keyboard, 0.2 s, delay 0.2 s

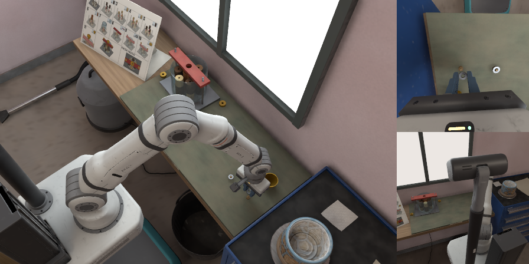R 189 1224 545, 0 100 0, -68 0 73, 20. Base. Camera 1285, 0 84 55, 100 0 0

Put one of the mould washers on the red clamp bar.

> a15 r30 w40 x3
